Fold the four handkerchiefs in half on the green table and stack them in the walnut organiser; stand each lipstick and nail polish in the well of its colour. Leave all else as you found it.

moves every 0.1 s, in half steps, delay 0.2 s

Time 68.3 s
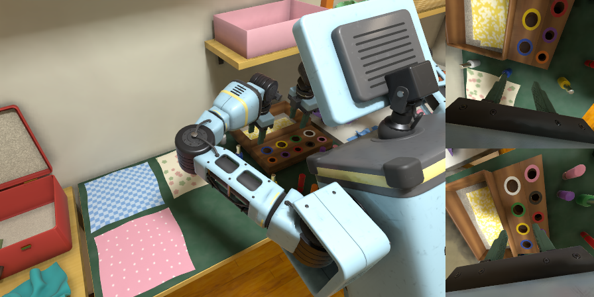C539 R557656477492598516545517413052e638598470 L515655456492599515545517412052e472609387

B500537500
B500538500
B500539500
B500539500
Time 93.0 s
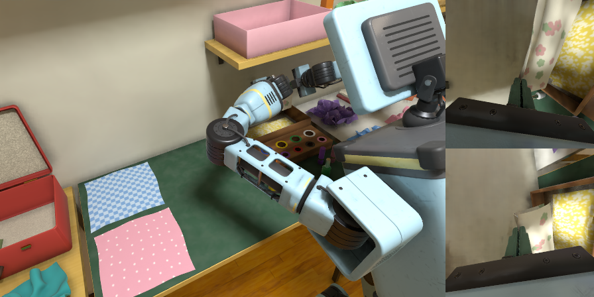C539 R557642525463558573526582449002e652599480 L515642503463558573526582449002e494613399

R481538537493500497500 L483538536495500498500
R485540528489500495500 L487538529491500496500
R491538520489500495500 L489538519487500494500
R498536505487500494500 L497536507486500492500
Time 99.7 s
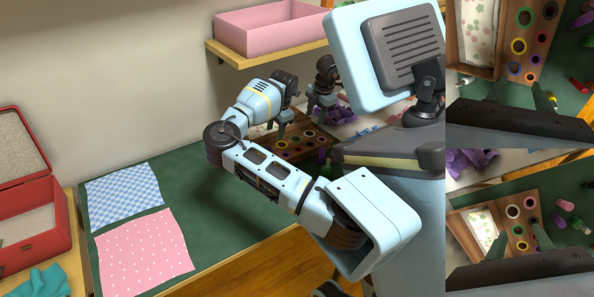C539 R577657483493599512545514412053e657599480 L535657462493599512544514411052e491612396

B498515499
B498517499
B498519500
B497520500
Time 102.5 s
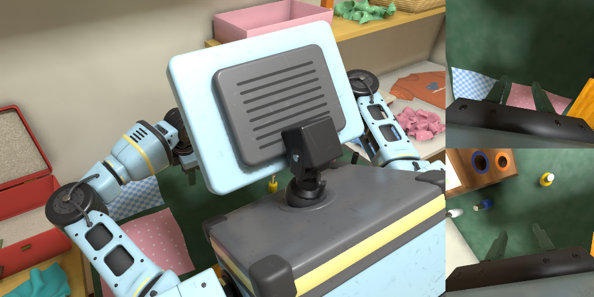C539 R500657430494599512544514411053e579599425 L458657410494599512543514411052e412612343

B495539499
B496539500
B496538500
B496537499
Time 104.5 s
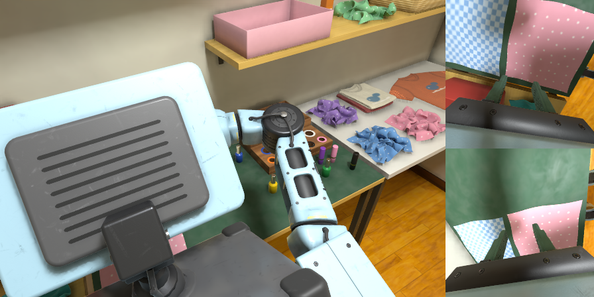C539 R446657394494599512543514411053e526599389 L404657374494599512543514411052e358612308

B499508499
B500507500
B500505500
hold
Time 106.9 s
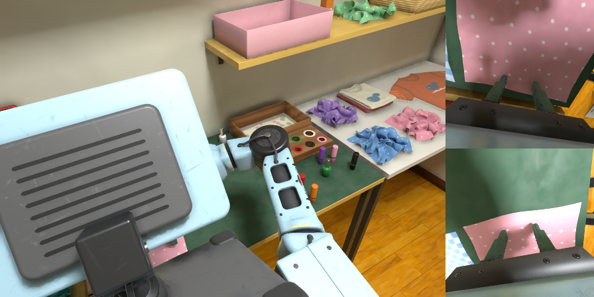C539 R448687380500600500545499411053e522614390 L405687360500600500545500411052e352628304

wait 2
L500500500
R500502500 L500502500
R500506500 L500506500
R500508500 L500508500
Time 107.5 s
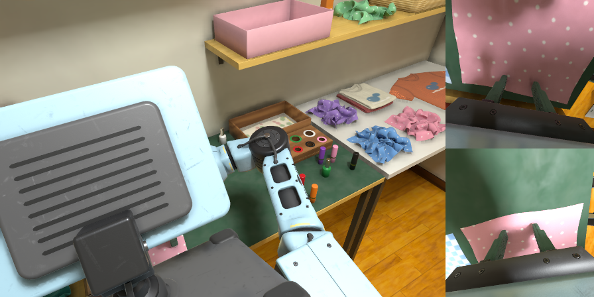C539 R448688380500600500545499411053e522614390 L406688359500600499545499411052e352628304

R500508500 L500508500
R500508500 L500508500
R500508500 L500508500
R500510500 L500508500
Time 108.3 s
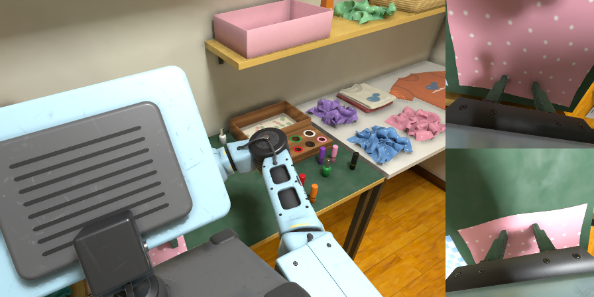C539 R448690380500600500545499411053e521615390 L406690359500600499545499411052e353630304

L500508500
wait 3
R500508500
R500508500498500499495 L500508500501500498495
hold
R501508498500500500497
hold
R501510498498500499497 L500508500500500500495
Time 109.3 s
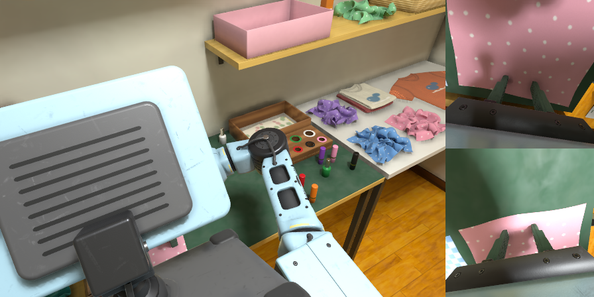C539 R448690380501600499545499411046e521615390 L406690359501600499544499410048e352630304

hold
hold
R501508498
R500508500498500499495 L499510502500498500495
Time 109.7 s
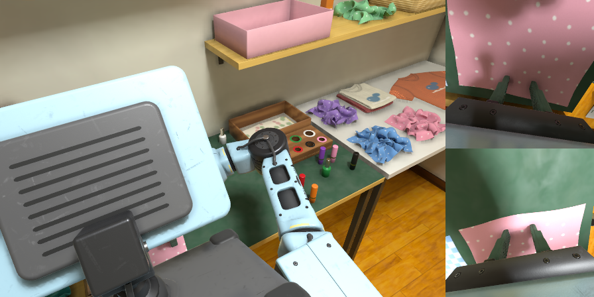C539 R448690380501600499545499411043e521615390 L406690359500600499544499410043e352630304

hold
L499508502500500500500
R501510498
R501510498500500500495 L500508500500500500495
hold
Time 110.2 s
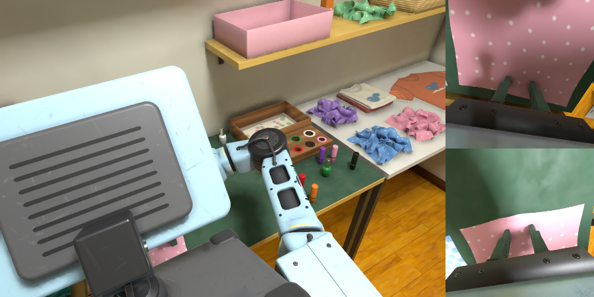C539 R448690380501600499545499411038e521615390 L406690359500600499545499411038e353630304

L498508499500500500497
R500508500
R500508500497500501495 L497510501500500500497
hold
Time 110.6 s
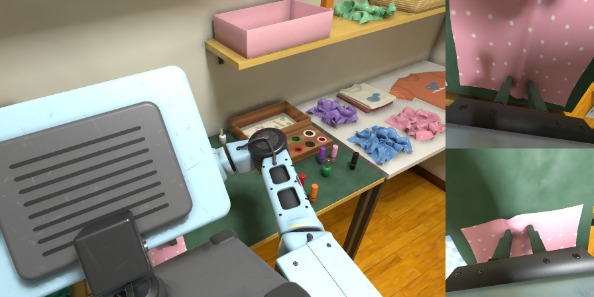C539 R448690379501600500545499411033e521615390 L406690359500600499545499411031e353630304

R502510501 L499508502
hold
R500510500501500498495 L497508501500500500495
hold
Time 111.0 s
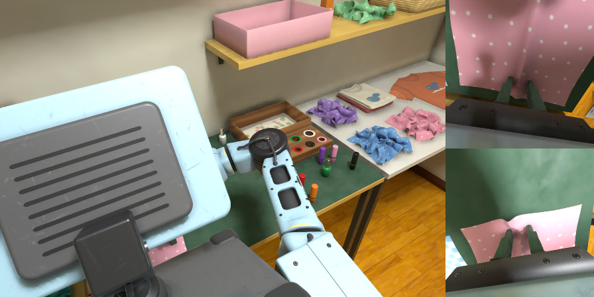C539 R448690379500600499545499411029e522616390 L406690359500600499545499411029e353630304

R500508500498500499500 L497510501500500500497
hold
R502510501500500500495 L499508502500498500497
hold
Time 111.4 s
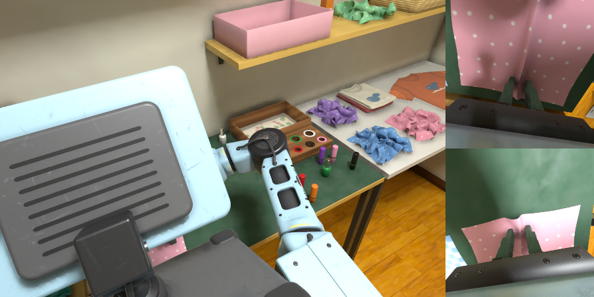C539 R448690379501600499545499410024e521616390 L406690359500600499544499410022e353630304

hold
hold
R500508500498500499495 L498510499500500500494
hold
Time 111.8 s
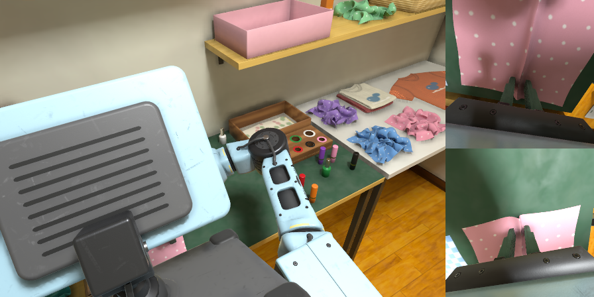C539 R448690380500600500545499410019e521615390 L406690359500600499545499411020e353630304

R502510501 L497508501
hold
R502510501500500500497
R502510501500500500509
R502510501498500499497 L497510501500500500496
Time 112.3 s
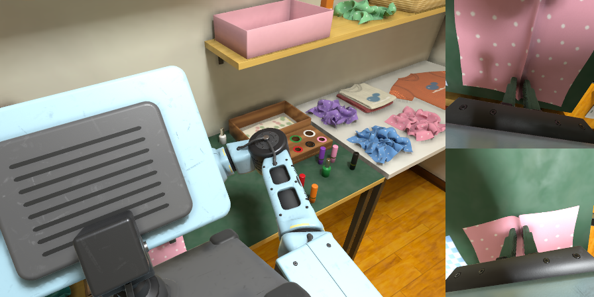C539 R448690380500600499545499410012e521616390 L406690359500600499545499411014e353630304

hold
L498508499500500500497
hold
R501508498500500500497 L500510500498500499497
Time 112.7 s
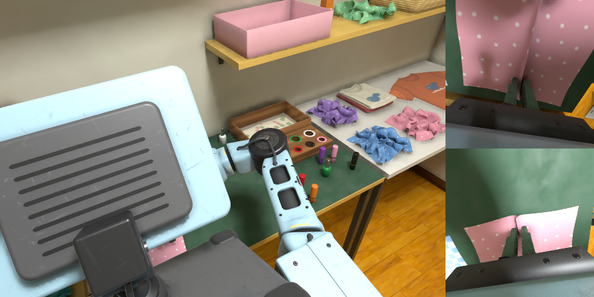C539 R448690380500600499545499410009e521616390 L406690359500600499545499411007e353630304

hold
R500510500498500499504 L500508500500500500505
R499500502500500500500 L499500502
hold
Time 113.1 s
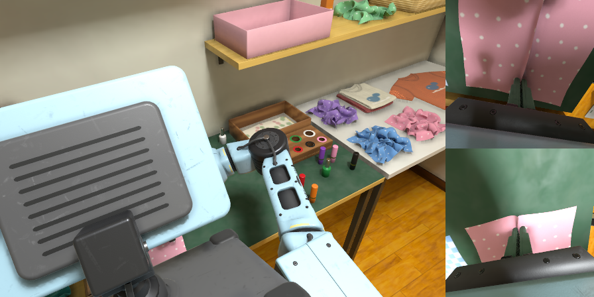C539 R448690379500600499545499410003e521616390 L406690360500600499545499411002e353630304

hold
hold
hold
R500502500 L500502500
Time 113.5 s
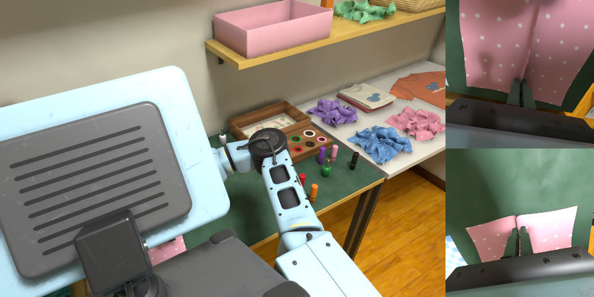C539 R448690380500600499545499410005e521615390 L406690360500600499545499411004e353630304

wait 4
R500502500500500500495 L500502500500500500495
hold
hold
R500504500 L500504500
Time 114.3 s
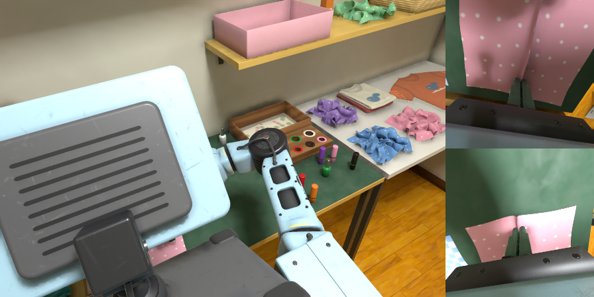C539 R448690380500600500544500410002e521616390 L406690360500600499545499411002e353630304

hold
hold
R500506500
hold
R500504500
L500506500
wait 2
R500502500 L500502500
R500498500 L500496500
R499488502502500501500 L499488502
R498478504504500502500 L499478502504500502500
R498468505505500502500 L498468504505500502500
R495464506505500502500 L497462507507500503500
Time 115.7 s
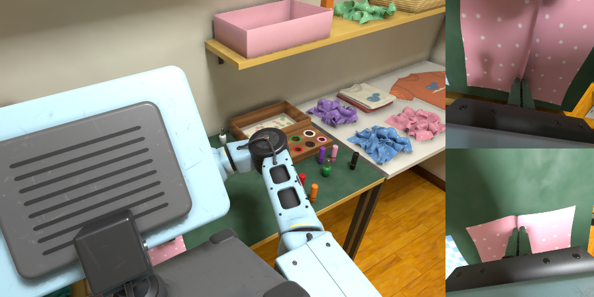C539 R448688380500600500544500410002e522614390 L405688360500600499545499411002e352629304

R493462510507498503500 L495462511507500503500
R494462513509498504500 L492462512509500504500
R493458516512500508500 L492460514513500506500
R492458518514500508500 L493458516514500508500
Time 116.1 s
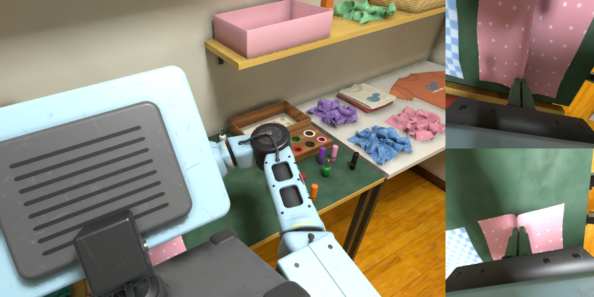C539 R446681382498600505545506411002e523610389 L405681362498600505545505411002e352625304

R491460520516500507500 L491460520516500509500
R489464519516500507500 L490462522516500507500e499472497
R488464521518500508500 L488464521518500508500
R488464521518500508500e507472494 L488466521519500511500
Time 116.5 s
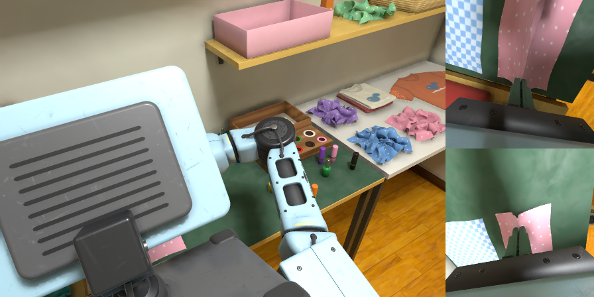C539 R445672386492598516544518412002e524605389 L403672365492598516544518412002e352619303

R489464524519500511500 L489466524519500511500
R487466523521500512500 L488466525520500509500
R489470524522502510500 L490470522520500509500
R491476520520500509500 L490474517519500511500
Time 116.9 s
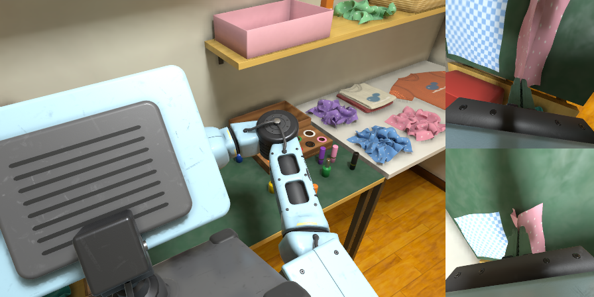C539 R442665390486595528543531415002e525601388 L401665370486595528543531415002e351616303

R495486511516500507500 L492486512516500509500
R498498504512500508500 L498498504515500507500
R503512493510500507500 L503512493511500505500
R507524485509500504500 L507522485509500504500
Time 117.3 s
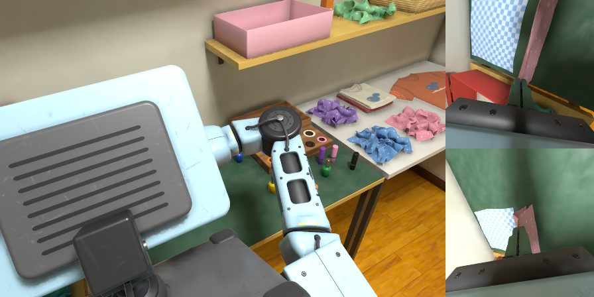C539 R440660394479588542540547421002e526598387 L399660374479589541540546421002e351614302

R509528480507500503500 L511526481507500503500
R513526477 L513528477
R513524475504500502500 L512526475502500501500
R514524474e494504499 L515522472502500501500
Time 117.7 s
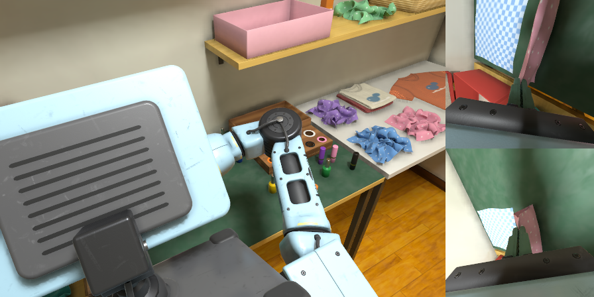C539 R442665390476585547538553424002e527601388 L400664370477585547538553424002e350617301

R514524469e496502500 L516522470502500501500
R516522470 L516524470
R515524472 L513524471e502506501
R515526472 L514526474
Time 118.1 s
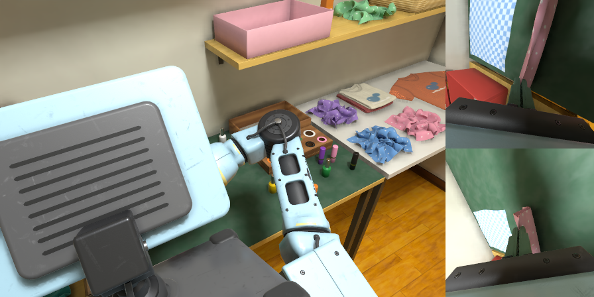C539 R445670384476584548538554425002e526602388 L403670364476584548538554425002e349620300

R513528471 L514528474
R512528473 L512530473
R512528475 L512528475
R513528477 L513528477
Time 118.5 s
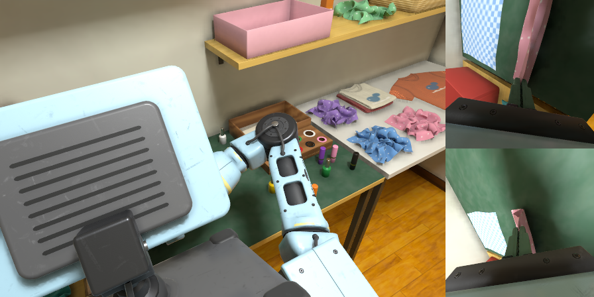C539 R448675378476584548538554425002e525605389 L406675358476584548538554425002e349623300

R512528479 L513526477
R511526481 L511524481
R507520484498500499500 L507522484498500499500
R506518487 L506518487
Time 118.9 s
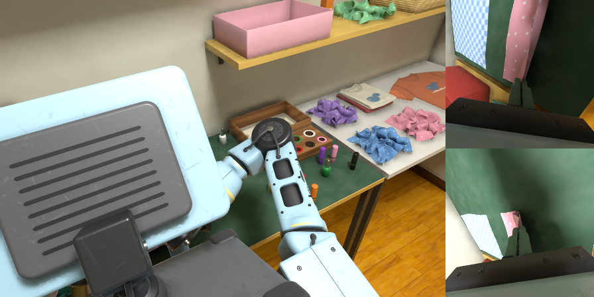C539 R451681373476584548538554425002e523609389 L409681353476584548538554425002e350627301

R503512493 L503512493
R502508495 L502508495
hold
hold
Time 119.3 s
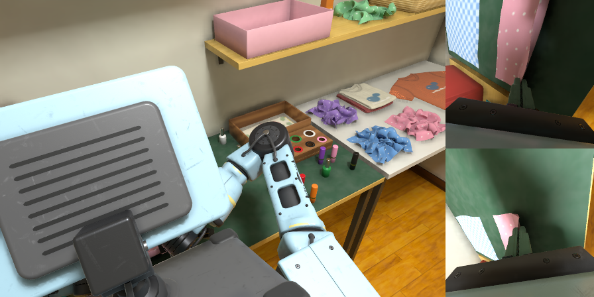C539 R452684371476585547538553424002e522611389 L410684351476585547538553424002e350629301

hold
R498494505e501486498 L498494504
R496484509502500501500e500484496 L496484509502500501500
R493470516505500502500e503480497 L493470516505500502500e501476503
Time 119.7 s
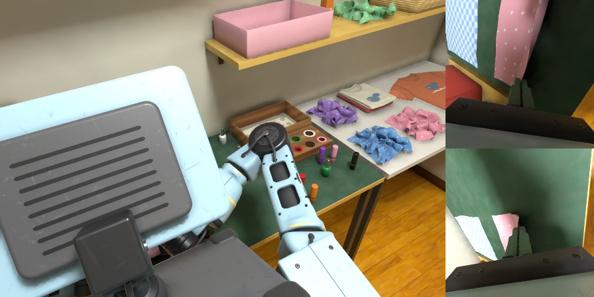C539 R452684371476585547538553424002e522610389 L410684351476585547538553424002e350629301

R489460524507500503500 L487460523506500505500
R482444534511502505500 L483444532508500506500
R481440537511502505500 L481440537511500505500
R479434541513500506500 L479434541515500507500
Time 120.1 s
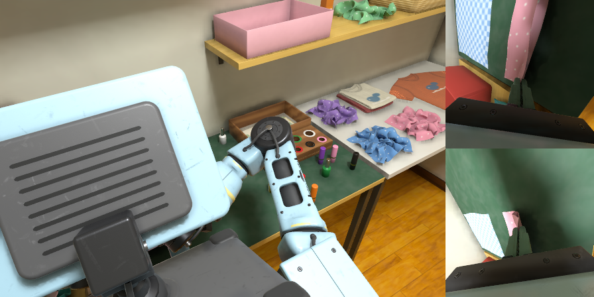C539 R449676376474582552536558427002e524605388 L408676356474582551536557427002e350623301

R481434542515500507500e513462491 L479434541516500507500
R480434544516500509500 L478432543516500507500
R477434545516500509500 L478434543516500509500
R477434545516500507500 L477434545516500509500e502464496
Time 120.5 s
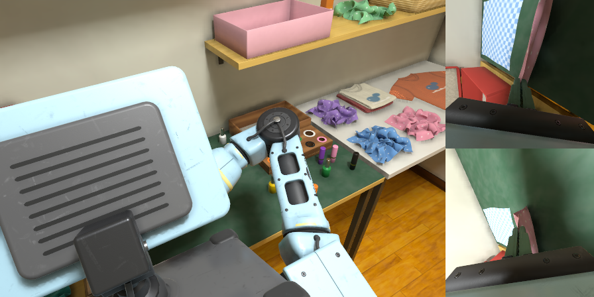C539 R445662385470575560533567433002e526598387 L403662365470575560533567433002e349616300

R477434545516500507500 L477436545516500507500
R477434545516500507500 L477436545516500507500
R477440545516500507500 L477440545515500507500
R480446539515500507500 L482446540513500506500
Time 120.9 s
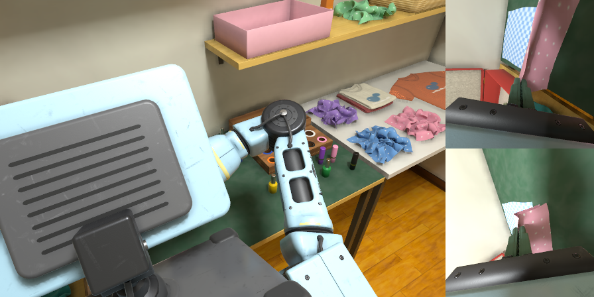C539 R440648395467565568529576441002e528593385 L398648375466565568529576442002e350610299

R483454532510500507500 L485454533511500505500
R490468522506500505500 L488468521509500504500
R494482513505500502500 L492482514
R497492507 L497492507
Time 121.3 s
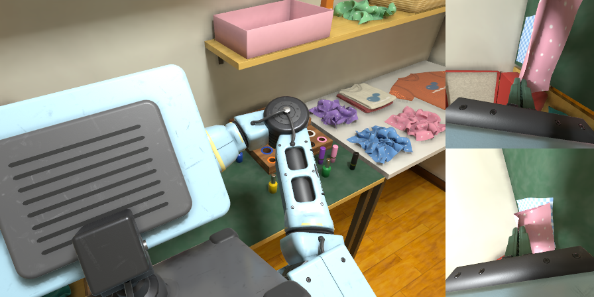C539 R436638402464559573526581448002e529591384 L395638382464559572526581448002e350607299

hold
R500500500
hold
hold
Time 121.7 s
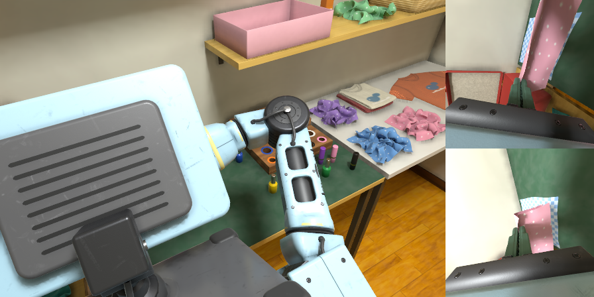C539 R436637403464557573526582449002e528590384 L394637383464558573526581448002e350607299

hold
hold
hold
hold
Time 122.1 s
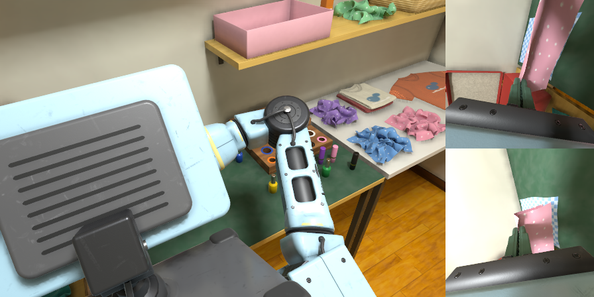C539 R436637403464557573526582449002e528590384 L394637383464558573526581448002e350607299

hold
hold
hold
hold
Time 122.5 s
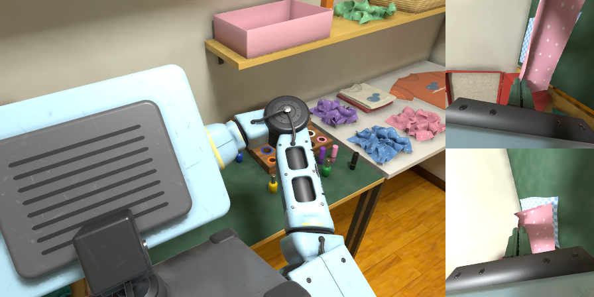C539 R436637403464557573526582449002e528590384 L394637383464558573526581448002e350607299

hold
hold
B500499500
B500498500
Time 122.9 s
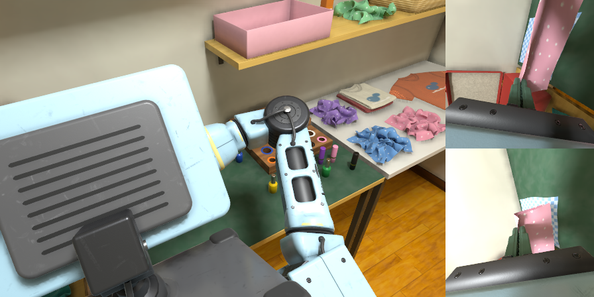C539 R436637403464557573526582449002e528590384 L394637383464558573526581448002e350607299

B501495500
B501493500
B501491500
B501489500
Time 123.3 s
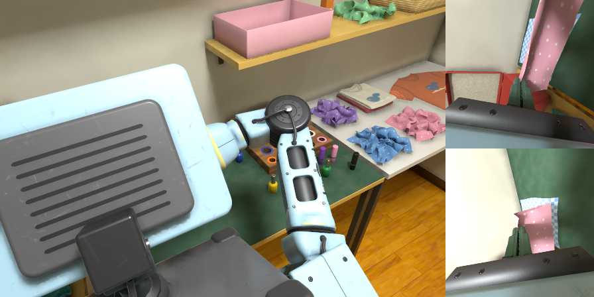C539 R437637404464557573526582449002e530590385 L396637384464558573526581448002e352607300

B502487500
B502485500
B502483500
B503481500
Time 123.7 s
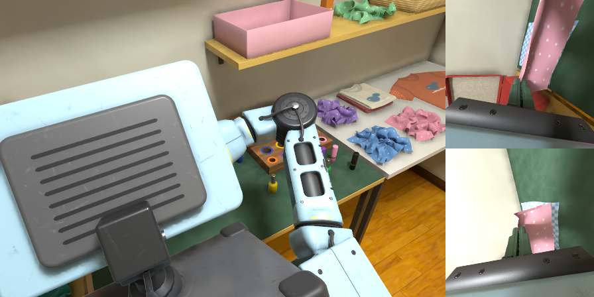C539 R441637406464557573526582449002e533590387 L400637386464558573526581448002e355607303

B503479500
B503477500
B503476500
B503474500
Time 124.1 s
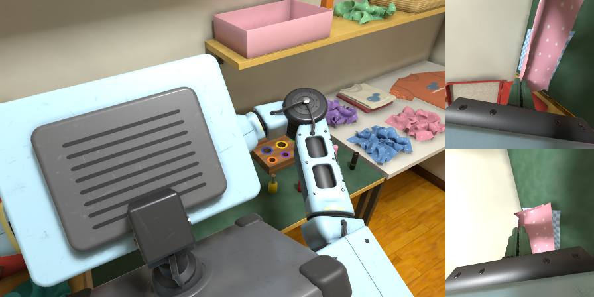C539 R449637412464557573526582449002e542590393 L408637392464558573526581448002e364607309

B503472500
B504471500
B504470500
B504468500
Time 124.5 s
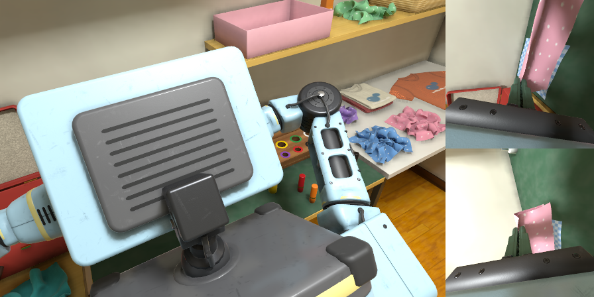C539 R460637419464557573526582449002e552590400 L418637398464558573526581448002e374607315

B504466500
B505465500
B505464500
B505464501
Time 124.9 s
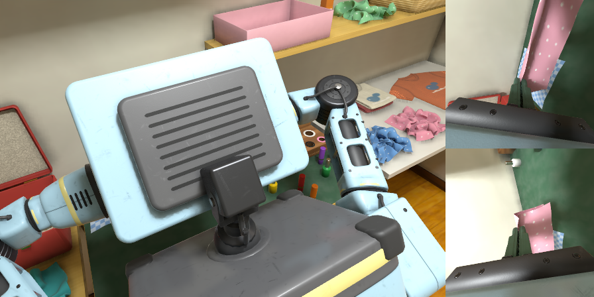C539 R472637427464557573526582449002e564590408 L430637406464558573526581448002e386607323

B505463501
B505461500
B505461500
B505460500
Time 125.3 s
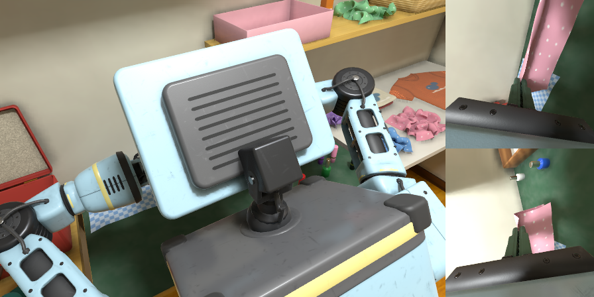C539 R485637436464557573526582449002e577590417 L443637415464558573526581448002e400607332

B505460500
B505460500
B505460500
B505459500
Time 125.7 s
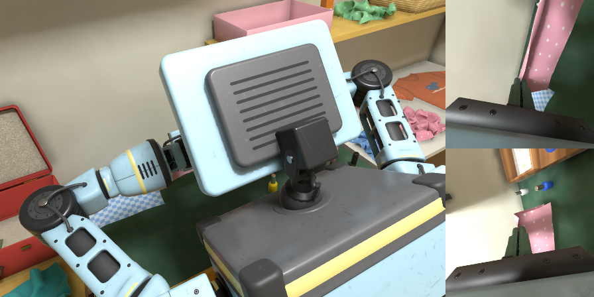C539 R500637445464557573526582449002e592590427 L458637425464558573526581448002e414607342

B505459500
B505459500
B506459500
B506460500
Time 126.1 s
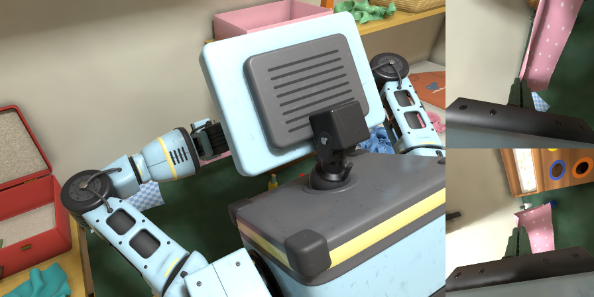C539 R513637454464557573526582449002e603590434 L471637434464558573526581448002e425607349

B505460500
B505460500
B505461500
B505462500
